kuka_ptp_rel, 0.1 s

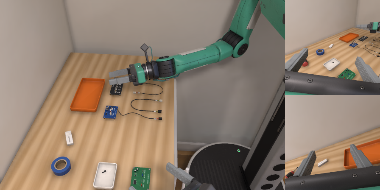R joints 7 -3 -29 88 119 24 82, 664 -12 1056, 98 14 -11, 9 -94 -34, 79. L joints -6 33 23 91 109 -69 88, 539 451 1124, 65 -74 -18, -76 -61 -23, 110. Torso joints 902. Camera 574 750 1665, -2 -74 -68, -100 3 0

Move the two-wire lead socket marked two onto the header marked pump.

R: PTP_REL {A1 0.56, A2 -1.21, A3 -0.76, A4 -1.55, A5 1.05, A6 3.41, A7 -2.18}
R: GRIP(76.0)
L: PTP_REL {A1 0.00, A2 -0.09, A3 -0.05, A4 -0.13, A5 -0.02, A6 -0.01, A7 -0.19}
SET_torso({t1 1.5})
